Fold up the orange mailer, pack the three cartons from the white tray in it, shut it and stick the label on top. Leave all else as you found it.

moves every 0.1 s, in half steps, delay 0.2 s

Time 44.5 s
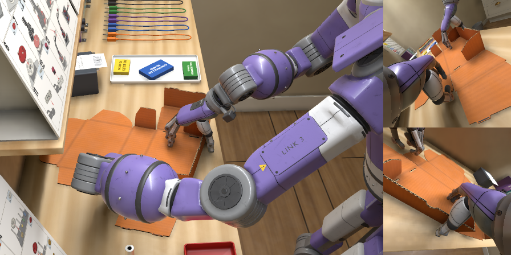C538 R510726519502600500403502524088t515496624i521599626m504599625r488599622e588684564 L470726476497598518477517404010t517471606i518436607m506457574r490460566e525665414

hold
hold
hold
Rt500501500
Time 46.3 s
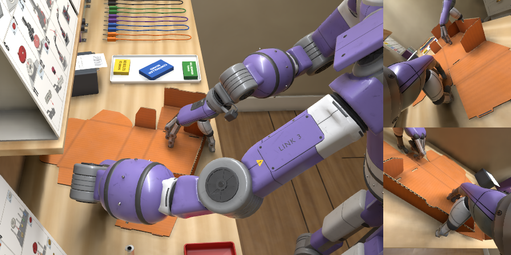C538 R510726519502600500402502521090t515495624i521599626m503600624r488599622e589684565 L468731477496598520477518404011t517472606i518435607m506457574r490460566e524666419

Rm504490504 L499488511527502492500
L498482510533502490500t500496498
L498478513532502488500
L499474517529504488500t500494497
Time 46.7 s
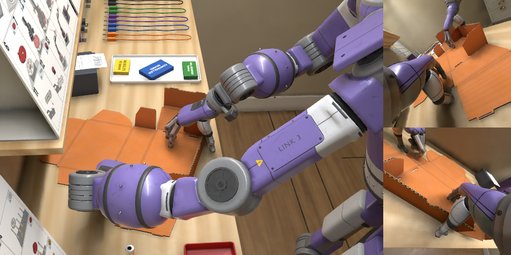C538 R510726519502600500402502521090t515495625i521599626m503600624r488599622e589684565 L468729477499595531478530407013t518474609i518435607m506457574r490460566e524666421

Rm505489505 L500472521522504489500t500494497
Rt501501499i501499499 L501472531502504493500
Rm505488504 L503476540483504496500t500494498
Rm505488504 L507482547473504500500t499495500
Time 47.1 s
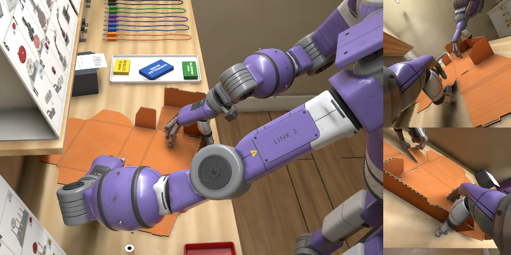C538 R510726519502600500402502521089t515495625i521599626m503600624r488599622e589684565 L468723479507588547480547414012t518472605i518435607m506457574r490460566e521663426

Ri500501500 L508492552473502502500t499497502e498496491
R515542495496500480500m504487504 L509500559473500505500
R515542495496504480500t499500500 L511508562474500504500t498504506
L511516562483500502500t498507506
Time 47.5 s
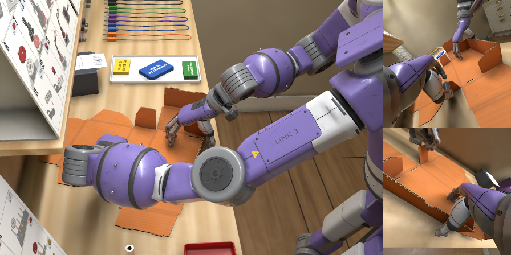C538 R510726519502600500402502521089t516496624i522598625m504600625r488599622e589684565 L470717487507595529477530407003t519464600i518435607m506457574r490460566e521663423

R515542495494500478500t499500500m502486504 L509516559t499505503
L509528550t499503502
L509536540t500502501
L505538530
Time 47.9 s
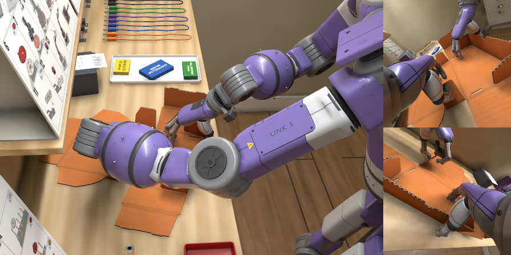C538 R510726519502600500403502524089t514495624i522599625m505600625r488599622e589684564 L472721499505598519477520405010t517471607i518435607m506457574r490460566e520663428

Rt501500501 L501534520
Rm501486504 L496504501
Rt501500501 L489474481t501499499
L483462462t501496498i500502500m500500499
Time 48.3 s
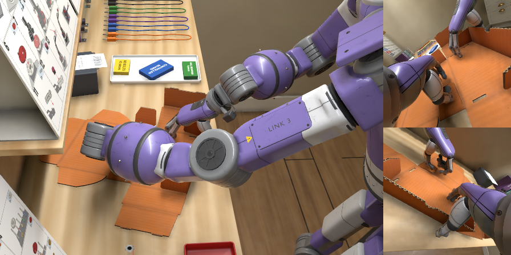C538 R510726519502600500403502524090t514495624i522599625m505600625r488599622e589684564 L474728505505598520477520405011t517472608i518435607m506457574r490460566e521664436

L483470453498500501500t501493497i501505498m500500497r500500498
L489482457490500506500t501489495i501509496r500500497
Rt501502500m501486504 L494492463481500511500m500500497r500500497
R517544496496502480500 L495498473478500511500t501493498i501506498m500500497r500500497e495486464
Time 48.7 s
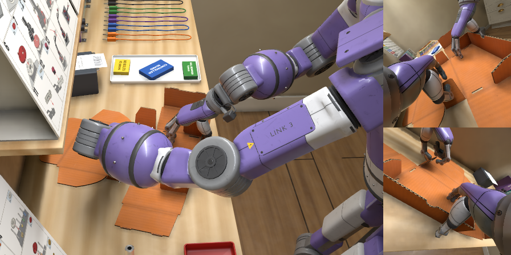C538 R510726519502600500403502524090t515494625i522599625m505599625r488599622e589684564 L471720496504598518477519404005t518467605i518439606m506457572r490460565e521663429

R516544494496506480500 L494500478479500510500m500500497r500500497e495484476
R513544494496508480500m501486504 L496500483485500507500m500500497
R512542495496508480500 L497502487490500506500t500499501i500502501m500500497r500499497
Rm501486503 Lt500500501m500500497
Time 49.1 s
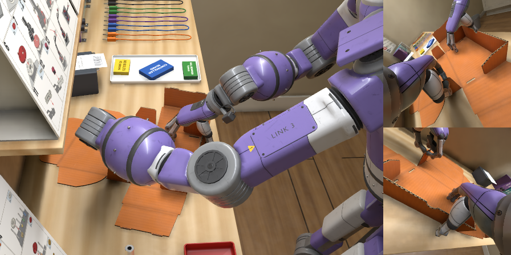C538 R510726519501600500404501527088t515496625i522599625m505599625r488599622e588685563 L470719490495600503476502403000t518460603i519444604m507457569r490460561e520661422

R513542497493502480500 Li500500501m500500497r500499497
Lt500501501i500500501m500499498r500499499
R516542497m500487503 Lm500499500r500499500
Rt501500500m500488503 L497502500t500501501i500500501m500500503r500500502
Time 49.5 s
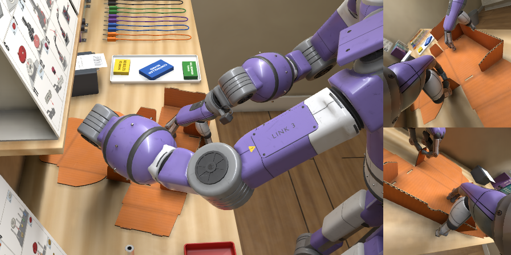C538 R509726518501600500405501531088t515496624i522599625m505597625r488599622e588685562 L470719489493600500476498403000t518460604i519444606m507457565r490459558e520660420

Rt500499500 Li500499501m500500504r500501503
Lt500501501m500500504r500501504
Rm500489503 Lt499505501i499496501m500500503
Rt500501500 Lt500499500i500501500m500500503r500500503
Lt501492496i501508496m500500501r500500501
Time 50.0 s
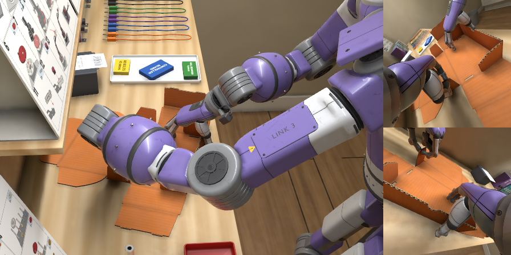C538 R509726518501600500405501531089t515494624i522599625m504598625r488599622e588685562 L470719489493600500476498403000t518462605i519443607m507456568r490459561e520660420

Lt500497500i500505500m500500504r500501504
Rt500501500m501489504 Lt500501501i500501501
Lt500496498i501505498m500500502r500500501
Rm501490504 Lt502488492i503511492m500500497r500500497
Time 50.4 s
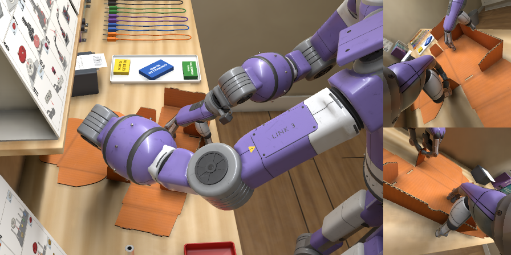C538 R509726518501600500405501531088t515495624i522599625m504598625r488599622e588685562 L470719489493600500476499403000t518460605i519445607m507456571r490459564e520660420

Lt503482488i504515488
Lm500500497r500500497
Lt503482489i504516489m500500497r500500497
Lm500500497
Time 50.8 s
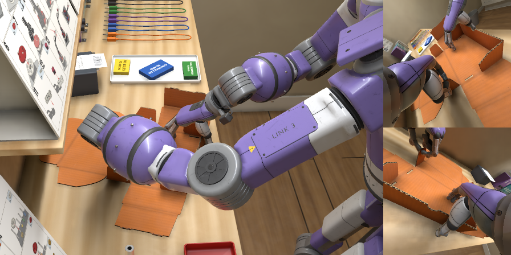C538 R509726518501600500405501531088t515495624i522599625m504598625r488599622e588685562 L470719489493600500476499403000t518460605i519446607m507456571r490460563e520660420

L497502500498500501500m500500497r500500497
Rm500490504 L502502499498500507500i504517488m500500497r500499497
L509500498499500514500
Rm500491504 L517498496500500521500m500500497r500499498
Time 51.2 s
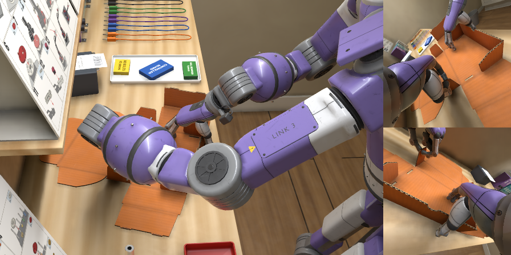C538 R509726518501600500405501531088t515495624i522599625m504598625r488599622e588685562 L470719489492600500476498403000t518460605i519446607m507456567r490460560e520660420

Rm501491504 L524500495500498527500
L530502492501498528500
L533504492501498528500i504517487m500499499r500499499
Rt500500501m500492504 L532506494500500524500
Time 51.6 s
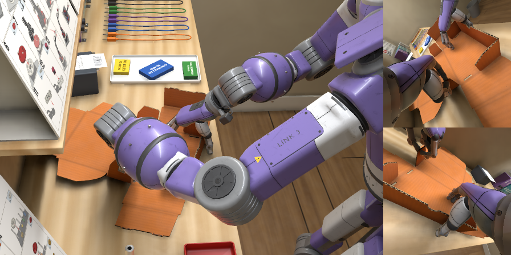C538 R509726518501600500405501531088t515495624i522599625m504598625r488599622e588685562 L472718488477597500478495403000t518460606i519446608m507456564r490458557e524662412

Rm500494504 L526508496500500518500
L517508498501500510500
Rm500495503 L510508499500500503500
Rt502504500
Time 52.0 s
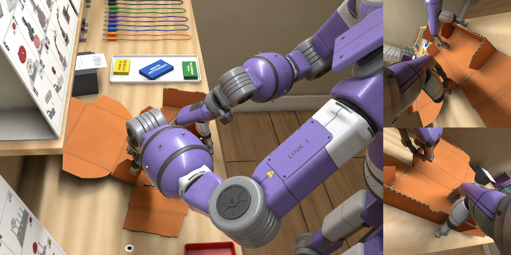C538 R509726518501600500405502530090t514493624i522599625m504597625r488599622e588685562 L477718486460592500480491402000t518460606i519446608m507455563r490458556e529663403

hold
Rt502504500 L504508499
Rt501501500m500496504 L516508494500494500500
L528510489498490504500
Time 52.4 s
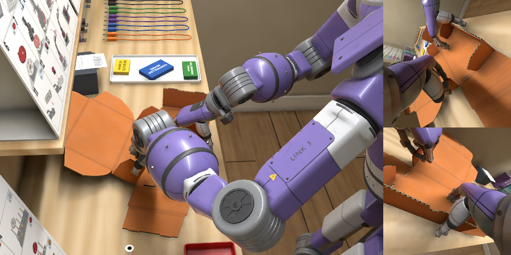C538 R509726518501600500405501530087t515496625i522599625m504597625r488599622e588685562 L478718486458591500480491402000t518460606i519446608m507455563r490457556e530664402

Rm500497504 L535516488498492513500
Rm500498504 L535522491498494523500
Rt500499500 L533530492499496530500
Rm499499504 L533536492499496535500
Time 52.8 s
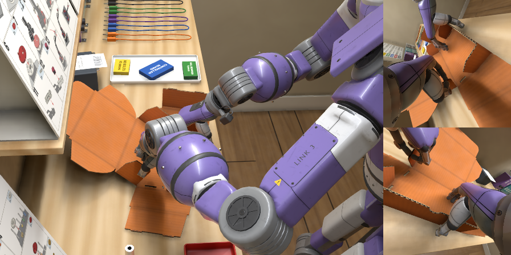C538 R509726518502600500405502530086t516496624i522599625m504596625r488599622e588685562 L482718485453588498486490402000t518460606i519446608m507455563r490457556e534665398

L527540492499496533500
Rm499499504 L519536494502498527500
R515542502496496480500m499500504 L510528496503498524500
R515542502496492480500 L506524498501498520500
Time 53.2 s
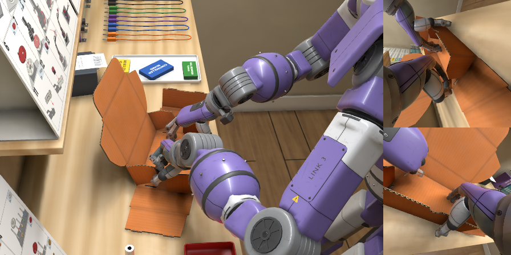C538 R510726518502600500405502530088t515495624i522599625m504597625r488599622e588685562 L488723484434575498491489401000t519460606i519446607m507455563r490457556e545672395

R514542504 L502522496500498516500
Rm500500504 L499520496501500513500
Rt499501500 L497516497501500507500
R513542502
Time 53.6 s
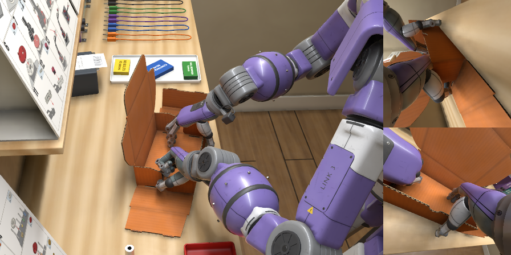C538 R510726518502600500404502527089t516495624i522599625m503598625r488599622e588685563 L489726484423564499493490401000t519460606i519446607m507455563r490457556e553677394

Rm500500504
Rm501501504
R511540504496500483500
R502522506497496487500
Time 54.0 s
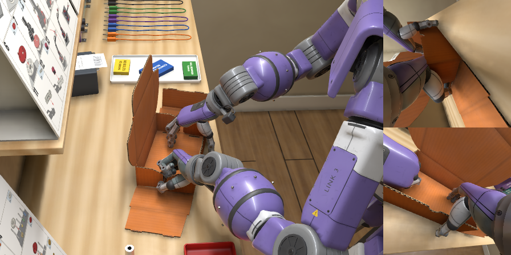C538 R510726518502600500404502527088t515495624i522599625m504598625r488599622e588685563 L490726484420561500493491401000t519460606i519446607m507455563r490457556e555678394

R494504508496492493500t499499501i499502501m500503504r500502500
R498494507498488494500t500497500m500505502r500503500e493486522
R510480502498484494500i500502500m500508500
R513450497t500496499i500502499m500506498r500504500
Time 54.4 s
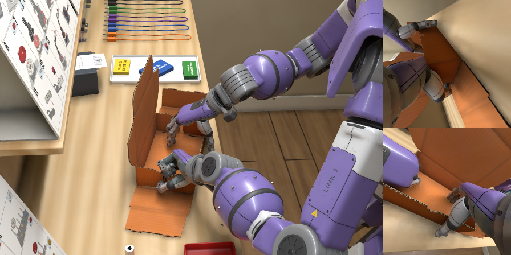C538 R510725519501600500403501523091t515494624i521601626m504598629r488600622e589685564 L490726484420561500493491401000t519460606i519446607m507455563r490457556e556678394

R508426501499496496500t500503500i500500499m500502497r500498500
R502422514499492498500t500506500i500496499m500494497r500492499
R498428528498486501500i500494499m500490498r500489499 Lt501482487i504516489r500499500
R499446533497476505500t500505500i500494499m500490499r500496500
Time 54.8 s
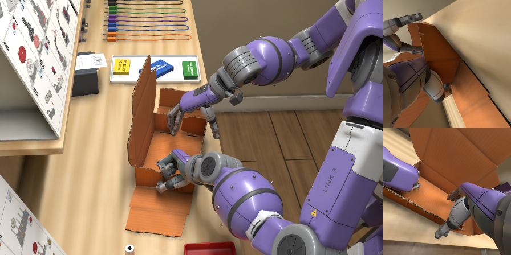C538 R512713519503600500401503516093t515494624i521598627m504604626r488601622e587682568 L489726484420561500493491401000t519460606i519446607m507455563r490457556e555678394

R499458533497468508500t500505500i500499499m500495500r500496500
R499468533497464508500t500502500m500499500
R499470535497464508500t500509500i500496500m500498500
R500474537495464510500t500502500i500498500
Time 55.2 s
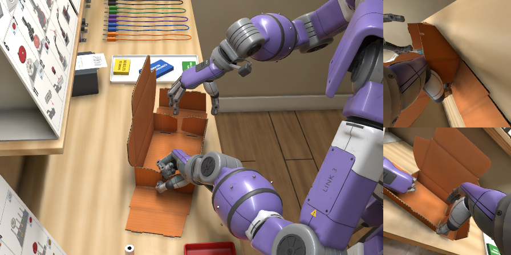C538 R511702526498600498400498497077t515501624i521592625m504593625r488593622e588675577 L489726484420561500493491401000t519460606i519446607m507455563r490457556e555678394

R500476540495464510500t500507500i500496500m500497500e537442558
R500478543495466510500t500498500i500501500
R500480545496464511500
R501486544495464510500
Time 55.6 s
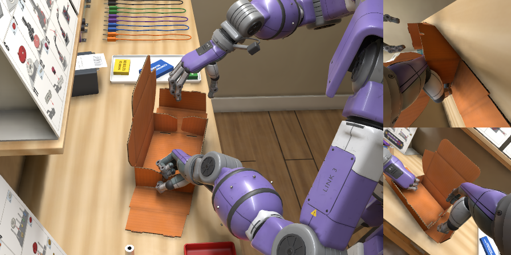C538 R511696534492600495405491471069t515506624i521589625m504591625r488591621e594665589 L489726484420561500493491401000t519460606i519446607m507455563r490457556e555678394

R501488547495464510500t500498500
R499490548495464510500
R499494548496466511500
R499498548498466510500
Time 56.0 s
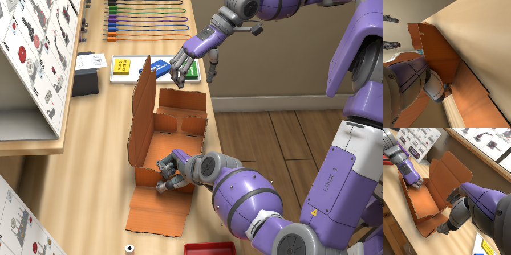C538 R511692543486598489417482447073t515503624i521591625m504591625r488591621e601653598 L489726484420561500493491401000t519460606i519446607m507455563r490457556e556678395

R498504549498464510500
R498506549495464510500
R499510548495462510500
R498514547496462511500
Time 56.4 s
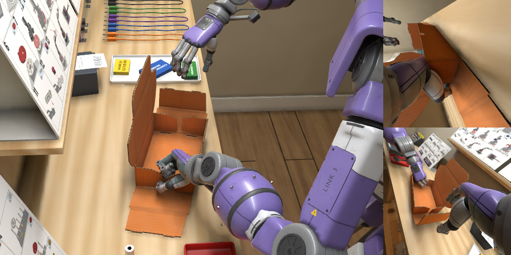C538 R511692553482597483434475429073t515503624i521591625m504591625r488591621e604647601 L489726484421561500493491401000t519460606i519446607m507455563r490457556e556678395

R497518545496464511500
R497520545498464510500
R498520544498464510500
R497518545498464510500
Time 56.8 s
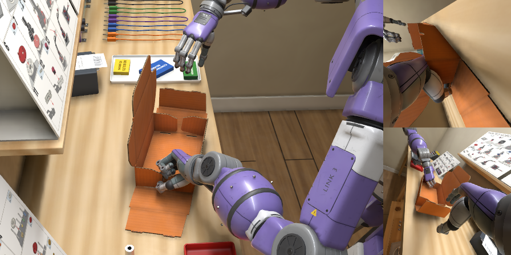C538 R511694563480595474458468415073t515503624i521591625m504591625r488591621e601651599 L489726484421561500493491401000t519460606i519446607m507455563r490457556e556678395

R496522541496466511500t500502500i500498500m500497500r500497500
R497540521491480511500t500505500i500495500m500495500r500495500
R498558501484494509500
R500558494484500506500i500498500m500499500
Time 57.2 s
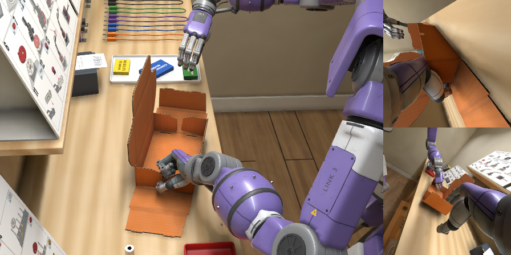C538 R510698572479592466483462409071t515504624i521590625m504589625r488589621e592655595 L489726484421561500493491401000t519460606i519446607m507455563r490457556e556678395

R500546494487502503500t501512500i500494500m500496500
R499526496494502502500t500502500i500498500m500499500
R499510498t500498500i501500500
R500502500500500500500i500502500
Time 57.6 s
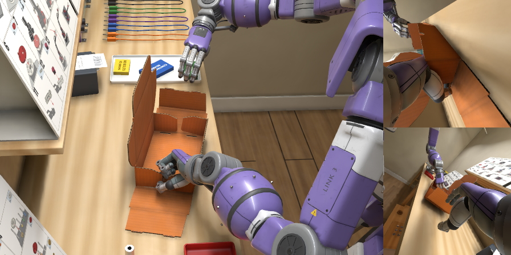C538 R510709570476587456485452414057t515513625i521584625m504585625r488586621e588661590 L489726484421561500493491401000t519460606i519446607m507455563r490457556e556678395

hold
hold
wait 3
R500498500
hold
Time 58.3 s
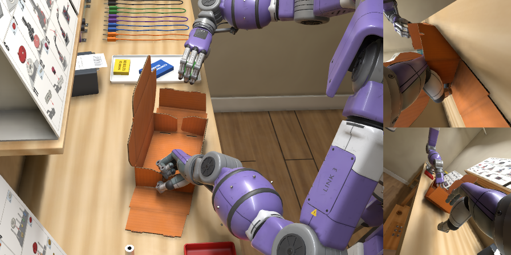C538 R510709570475586456485452414062t515508625i521585625m504585625r488586621e588662589 L489726484421561500493491401000t519460606i519446607m507455563r490457556e556678395

hold
hold
R490502504500498500500
R481500503500496500500
R484500500 Lt500482486
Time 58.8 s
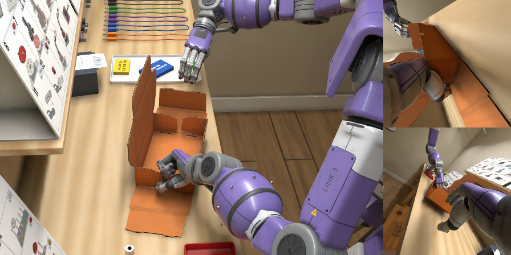C538 R511709570475586456485452414062t515508625i521585625m504585625r488586621e588662590 L489726484421561500493491401000t519460606i519446607m507455563r490457556e556678395

hold
hold
hold
R496520480490500501500
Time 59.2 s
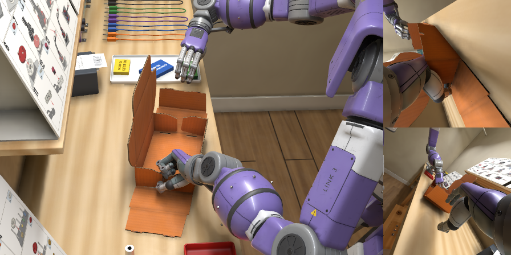C538 R508709571476586455486452414062t515508625i521585625m504585625r488586621e584662588 L489726484421561500493491401000t519460606i519446607m507455563r490457556e556678395

R493536456480500504500t500501500r500499500e483524475
R490538434474502507500m500499500e490536467
R488524425471504509500t500503500i500497500m500497500r500497500e501540465
R490516419468508512500t500504500i500498500m500499500e510546462
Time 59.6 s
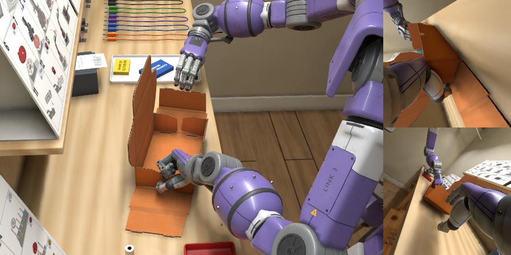C538 R507713564475581448487443418062t515508625i521585625m504585625r488586621e582664585 L489726484421561500493491401000t519460606i519446607m507455563r490457556e556678395

R491510420469510516500t501512499i500493500m500497500r500495500e518544463
R493502431476512515500t501523497i500488499m500493499
R494496444486514515500t502525495i500485498m500491498
R493490458496514514500t499493500i500501500m500499500
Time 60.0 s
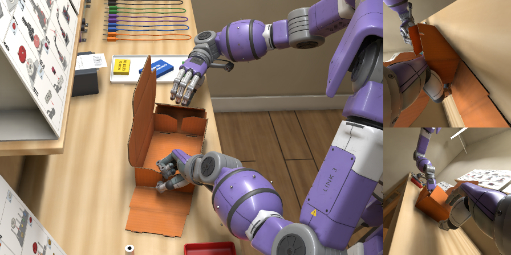C538 R505715547464565433490426434050t515517624i520580625m504582625r488582621e584673578 L489726484421561500493491401000t518460606i519446607m507455563r490457556e555678394

R494490466505514512500t499485502i501507501m500502501r500499500
R494490468515512508500i501509501
R493492464525512507500i501505501
R491496465531508505500
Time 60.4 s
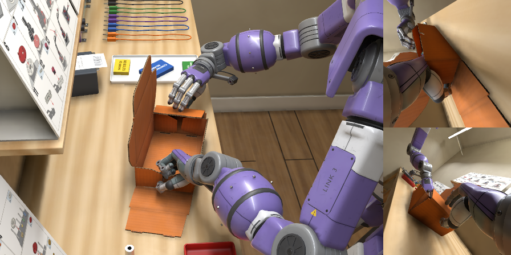C538 R503713539452561437490425435046t515518624i521578625m504579625r488580621e592678575 L489726484421561500493491401000t518460606i519446607m507455563r490457556e555678394

R492498467532506504500t500498500i500503500m500502500r500501500
R493500477527504503500t500498500
R495504485523504502500i500501499
R496506493521504500500i500499499r500501500e500484518
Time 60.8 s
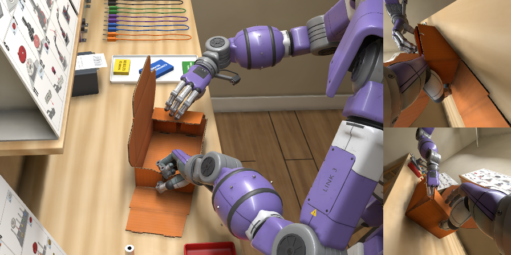C538 R501713532446571454488440421053t515514624i521583626m504580625r488580621e598677578 L489727484421561500493491401000t518460606i519446607m507455563r490457556e555678395

R495506491523502502500t500499501e497482521
R495512491527502503500
R492518491531504502500t500503500m500498500r500497500
R493522495531504505500t501508499i500496501r500495500
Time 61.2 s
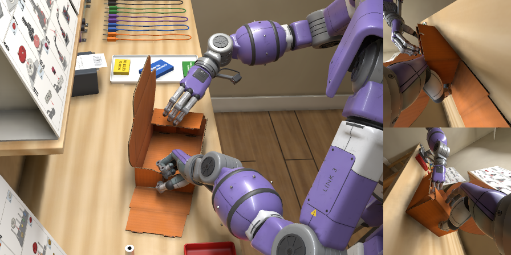C538 R500714531445577468487454412055t515512625i521582625m504581625r488581621e598674582 L489727484421561500493491401000t518460606i519446607m507455563r490457556e555678395

R493522498529504509500t501508499
R493522501530504511500t500507499i499494500m500498500r500497500
R490522504532502509500i499494500m500497500r500497500
R490520504530502511500t500504500r500497500
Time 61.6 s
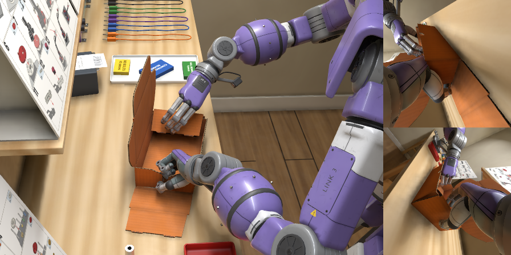C538 R499719531440579488485474404047t515517624i521580626m504579625r488576621e597672584 L489727484421561500493491401000t518460606i519446607m507455563r490457556e555678394

R491520505527502513500t500505500i500495500m500497500r500497500
R492516509520502514500m500497500r500497500
R494514511515502514500t500504500i500495500m500497500r500497500
R498510513512500514500t500504500m500497500r500497500
